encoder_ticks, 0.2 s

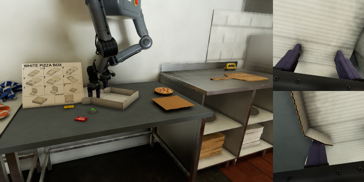R joints -27 5 -29 95 24 -67 7, 191 -116 40, 0 0 -100, 0 100 0, 0. L joints -22 3 -40 85 26 -64 15, 181 53 15, 0 0 -100, 0 100 0, 80. Torso joints 682. Base. Camera -546 1014 461, 36 -88 -31, -92 -38 2
1737,2108,1714,3127,2316,1288,2124,0,1802,2082,1599,3012,2345,1325,2215,80,682,0,0,2048

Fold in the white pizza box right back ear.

1727,2119,1653,3130,2367,1301,2136,1,1804,2077,1608,2999,2335,1332,2216,80,681,0,0,2048
